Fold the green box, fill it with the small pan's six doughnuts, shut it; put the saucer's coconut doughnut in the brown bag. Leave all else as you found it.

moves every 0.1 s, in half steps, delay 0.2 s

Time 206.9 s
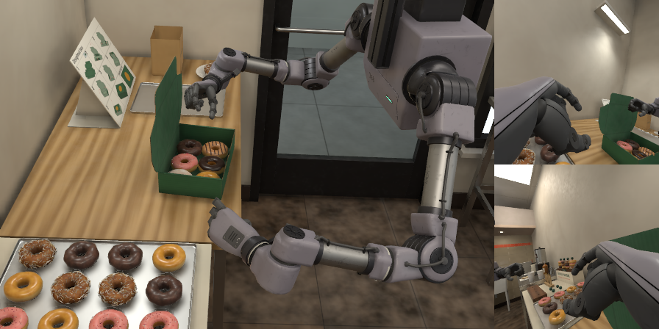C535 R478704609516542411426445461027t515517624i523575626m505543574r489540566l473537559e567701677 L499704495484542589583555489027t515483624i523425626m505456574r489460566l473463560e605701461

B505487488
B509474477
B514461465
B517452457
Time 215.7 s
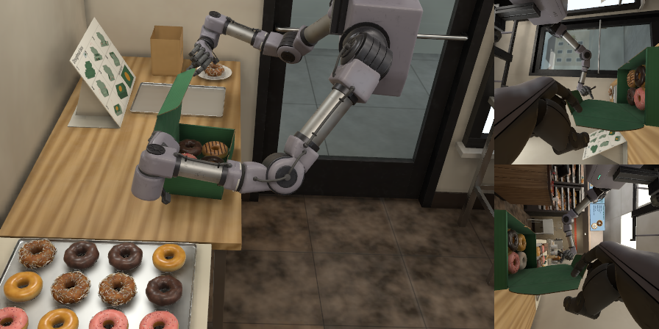C535 R460715696437540434555463425021t515521624i523572625m505543574r489540566l473538559e550697721 L448715570452540578431537438022t515479624i523428625m505456574r489460566l473463559e531698526

R487514501522500547500 L483516504487500551500
R488514492517500540500 L490514512489502543500i500501500
R490508467509500523500t500504500i500497500r500500499 L496508536494500525500t501496500i500503500
R491502447505500508500t500501500i500500501r500499500 L502500556t501499500i500501500
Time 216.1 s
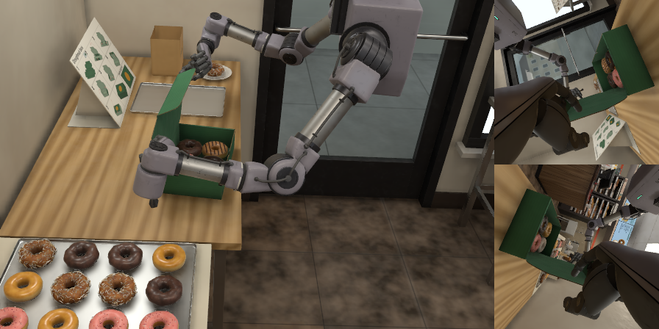C535 R457717696426526438563497422022t515521624i523572625m505543574r489540566l473538559e552699720 L444718571440526575422503437022t515479624i523427625m505456574r489460566l473463559e532699527

R494500449t500499500r500500501 L506500551500500500500t501498500i500503500
R496500465t500504499i500496499m500500499r500500499l500500499 L505500534t500497500i500503500m500500499r500500499
R498500473t500501500i500497499m500501500r500501500l500500501 L503500525t499500500i500501500m500501500r500501500
R499500476t500504501i500494500l500500501 L504500524t500497500i500502500
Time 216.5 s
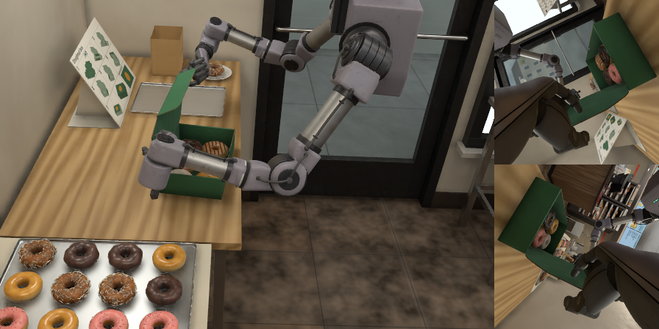C535 R455718686425524439563500422020t515522624i523571626m505543574r489540566l473538559e552703715 L445718581439525575423500437018t515477624i522431625m505456574r489460566l473463559e534703532

R502500485t500502501m500500501r500500501l500500501 L505500515t500497500i500504500m500500501r500500501
R503500495498502499500t500503500i500496500 L504500505500498500500
R506500499t500505500i500496500l500500499 L506500502t500496500i500504500
R506500499500502500500t500504499i500496499m500500499r500500499 L507502500500498500500i500504500
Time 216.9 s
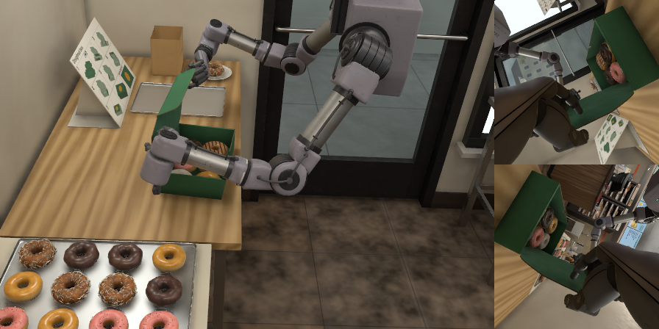C535 R455718683424524439563500422014t515526625i522566626m505544575r489540566l473538560e553705713 L445717584438525575423500436013t515474624i522434625m505457575r489460566l473463559e535705534

R503500499t500507498i499492498m500500497r500500497l500500498 L503500499t500497500i500504500
Rt500501500i500498500m500500499r500499500l500500501 Lt500496500i500504500
Rt500502501i500498501m500500501r500500501l500500501 Lt500496500i500504500
Ri500499501l500500501 Lt500496500i500504500
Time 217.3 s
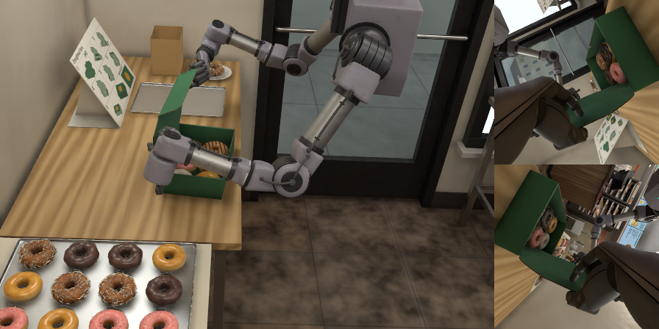C535 R456718683424524440562500421005t515532623i522559624m505544573r489540564l473538559e554705713 L446718584438525574424500436007t515470624i522439625m505456575r489460567l473463559e537705534

Rt500503500i500496500 Lt500496500i500504500
Rt500505500i500495500 Lt500501500i500505500
Rt500505500 Li500505500
Rt500502499i500498499 Lt500499500i500501500
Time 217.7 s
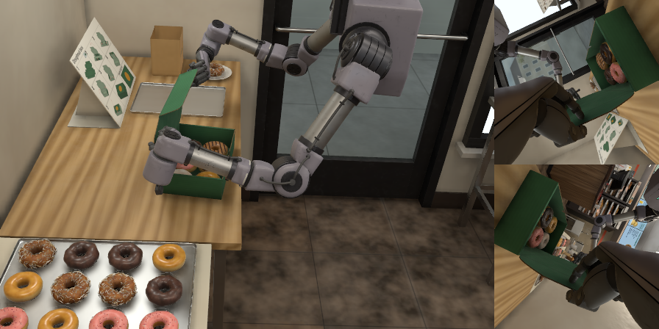C535 R456718683424524440562500422003t515533624i521558626m505544574r489540566l473538560e554705713 L446718584438525574424500436002t515467624i521443626m505456575r489460567l473463559e537705534

Rt501506498i500494497m500500498r500500499l500500498 Lt501492498i500503498m500500499r500500499
Rt501510496i499489495m500500497r500500497 Lt501487497i499506497m500500497r500500497l500500498
Rt501510497i499489496m500500497l500500497 Lt501487496i499509496
R503500499499502502500m500500497r500500497 L502500501502498501500i499510496m500500497r500500497l500500497
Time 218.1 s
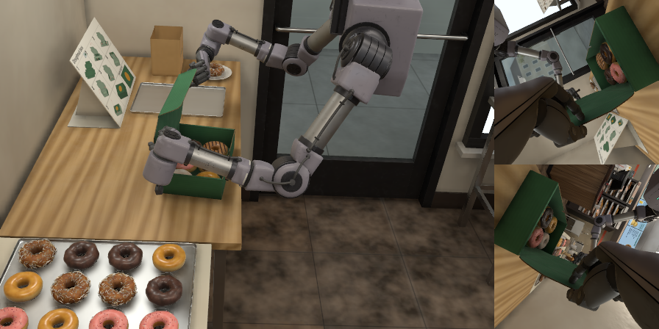C535 R456718683424524440562500422000t515535624i521556625m505544573r489540565l473538558e554705713 L446718584438525574424500436000t515465624i521445625m505456574r489460565l473463559e536705534

R513502494490508501500m500500497r500500497l500500498 L514500504510492499500t501493498m500500497r500500497
R526502488482514503500i499490496m500500497l500500498 L531502508520486498500m500500497r500500497l500500498
R534504484477516502500m500500497r500500497l500500498 L537504509523484498500m500500497r500500497l500500498
R533504481475518503500 L536504511523484498500t501493498m500500497r500500497l500500498
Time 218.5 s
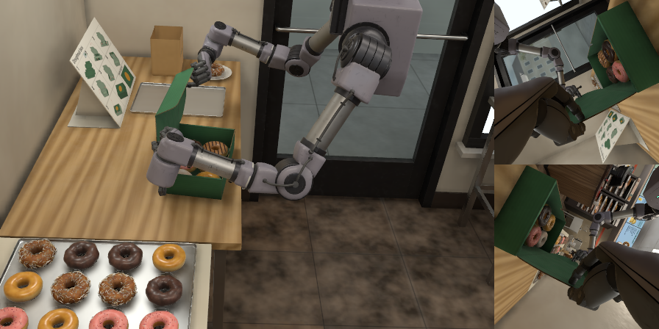C535 R459718682421520442558495419000t515537623i521553624m505544569r489540561l473538556e560707714 L449718585434520572427506432000t515462623i521448624m505456570r489460561l473463556e542708531

R528502478476516501500t501508498i499494498m500500497r500501497l500501498 L530502517524486496500
R526504474475512498500 L532504520525488494500t501491497i499505498m500500497r500499497l500499498
R524504473475508498500t502510497i500497499m500500497r500501498l500501498 L530504524526490493500i500504499m500500497l500499498
R523504472475508498500r500501498l500501498 L528504523524492492500m500500497
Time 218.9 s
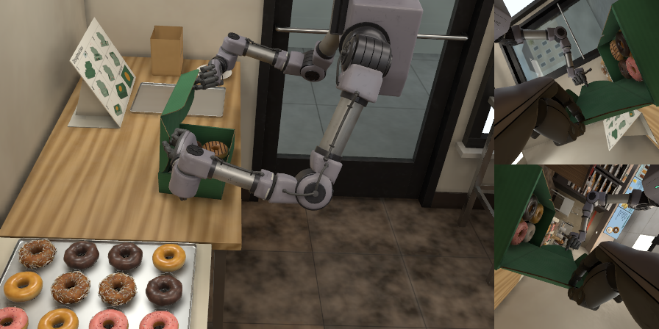C535 R465718677415510449548479415000t514538623i521550623m505544566r488541558l473538553e573712714 L456718588427510567435520426000t515463623i521451623m505456566r488460558l473462554e554711529

R520506472479506496500t502507498i500497499m500501498 L524504522520494491500t502492498m500499498r500499499l500499499
R515506476483504494500t501504499i500498499 L520506520515496491500t502494498i500504498
R511504479484504492500t500501500i500499500m500500501r500500501l500500501 L516504520514496490500t501498499i500501499m500500501
R511504479486502491500t500499500 L514504519512498489500t500501500i500501500r500501501l500501501
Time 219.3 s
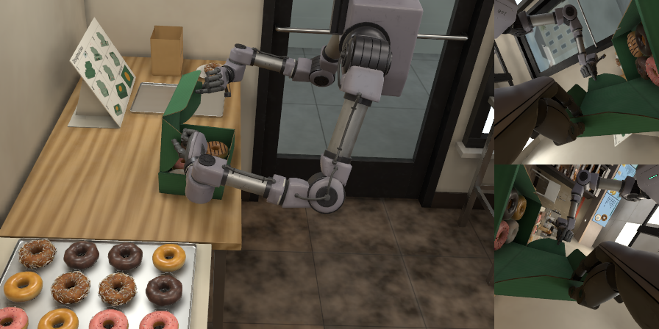C535 R469719672412505452543464417000t514539623i521551624m505545563r488542556l472539552e579714711 L461719593424505565441536428000t514461623i521450624m505456563r488458556l473461552e561714531

R508502477488502492500t500499500i500500499 L513502520511498490500i500501500
R505500477489502495500t501501500i500499499 L510498521509498494500i500501500
R505498477490502496500t501501500 L508498521509498494500t501500500i500499500
R503496476492502495500t501500500i500501500 L508498521509498494500i500499499
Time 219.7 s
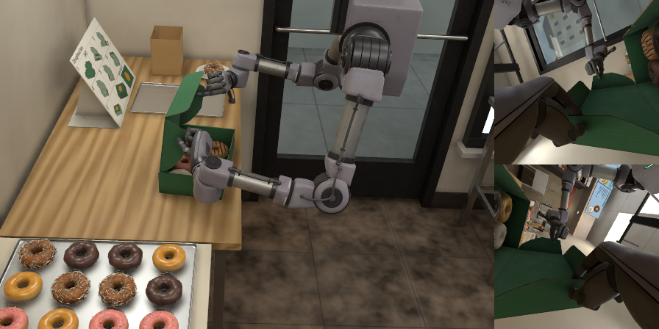C535 R471719667412505453539454420000t513536624i521552624m505544564r488542557l472539553e583716707 L464719597423505563446546430000t513464623i521449624m505456564r488459557l473462553e565716534

R500496478493502496500t502497499i501505500r500499501l500499500 L505496522506496494500t501501499i500496499
R498496477494502498500t503501499m500499503r500499503l500499502 L502496523504498498500t502498499m500500502r500500501l500500501
R495496478496502500500t503499499i501507500 L502496523504498498500t502500499i500494500
R500496481497502498500i501506501m500500504r500499503l500499503 L503496518504498498500t503500499i501494500m500501503r500500503l500500502
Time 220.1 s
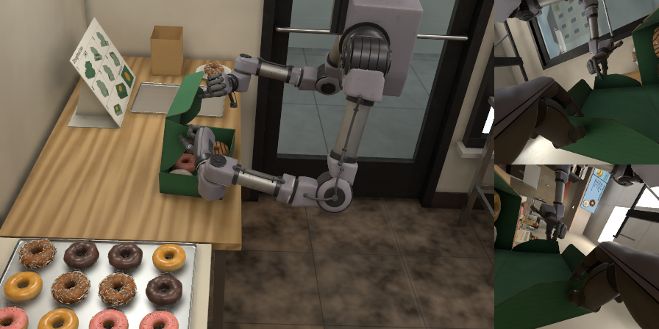C535 R471719662411505455536449422004t513531624i521556624m505544565r488541558l473538553e584718703 L465719601422505562449551431003t513469624i521445624m505456565r488459557l473462553e567718538

R520498491t503496500i501510501m500500505r500499504l500499503 L520498506501500498500t503504500i501490501m500501505r500501505l500500503
R542502505498496499500t502495500i500506501m500500505r500499504l500500504 L539502487500504500500t502505500i500493501m500500506r500501506l500500504
R559502523500492500500t502491500i501506501m500500504r500500504l500500503 L553502465500508500500t502509501i501493501m500500505l500500504
R560500533500492500500t501488500i501506501m500500503l500500502 L554500456500508500500t501512501i501493501r500500503
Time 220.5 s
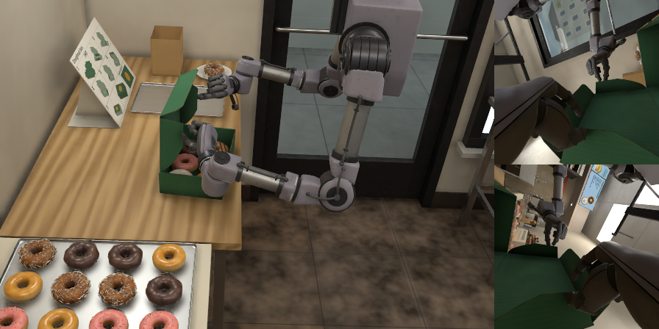C535 R475718661411505455536447423013t516527624i522566625m505543571r489540563l473537557e588719702 L469718602422505562449553432011t516472623i522435625m505457570r489460562l473462556e571719538

R537498524t499493500i501506500 L534498469500506500500t499508501i500493501m500500502
Rt498498501r500500501 Lt498503500
Lt498499500r500500501
hold
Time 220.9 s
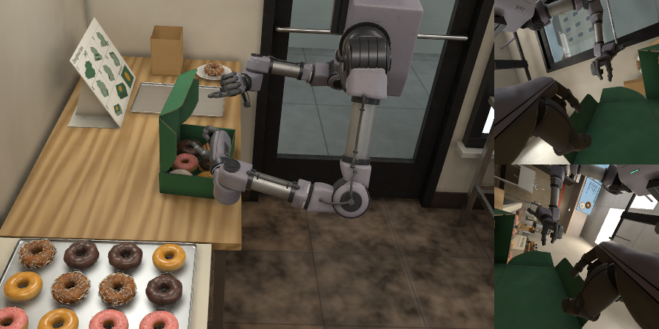C535 R484718665413506452538447424025t516518624i523572625m505543574r489540566l473537559e595715711 L477718596424506565447553434025t516482624i523428626m505457574r489460565l473462559e576715528

Lt500499500
Ll500500501
R500500500 L501500498
hold
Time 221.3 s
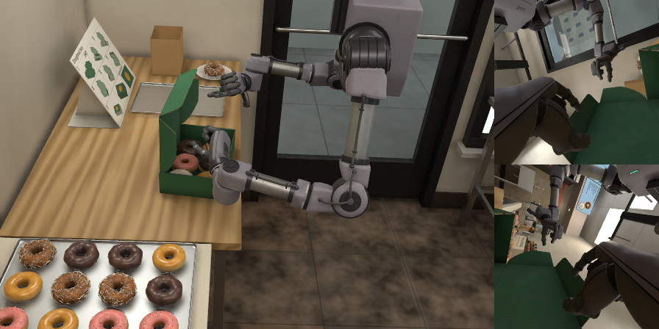C535 R483718665413505452539447425024t515520625i523573625m505543574r489540566l473537559e594715710 L477718596424505565447553434024t515481624i523427626m505457574r489460566l473462559e575715528

L501502498
hold
L500500500
hold
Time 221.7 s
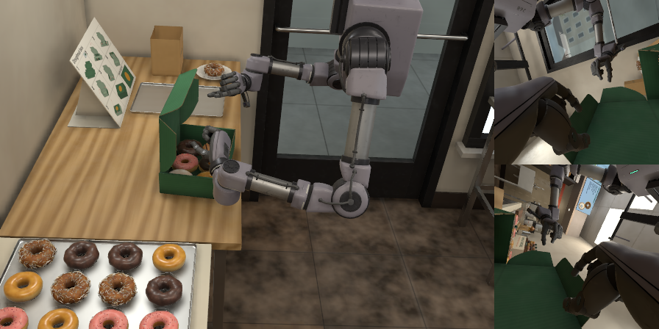C535 R483718665413505452539447425024t515520625i523573625m505543574r489540566l473537559e594715710 L477718596424505565447553434023t515481624i523427626m505457574r489460566l473462560e576715528

R505508518494500487500 L502506482504498486500
R514520549482502465500 L503520450510498461500
R519530571474504448500 L505532425515496443500
R519534578472504444500 L505534418517496440500
R514530575472504444500 L498530425517496440500
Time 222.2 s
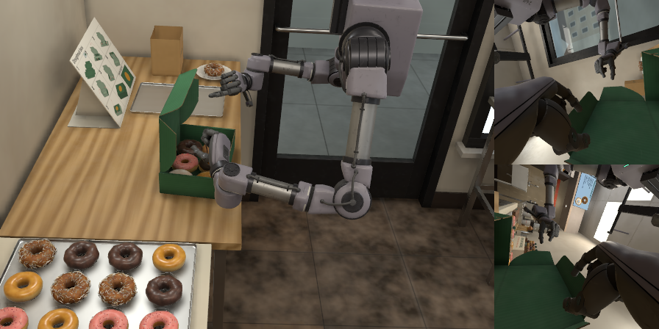C535 R485721672414516451528435429024t515520625i523573625m505543574r489540566l473537559e598711718 L477721589426516565458565436023t515481624i523427626m505457574r489460566l473462560e577710519

R504522564473504445500 L489522439517494440500
R485510545472506444500 L476508459517494440500
R464492522472506444500 L460492484516496441500
R449482510473504445500 L448482500516496441500
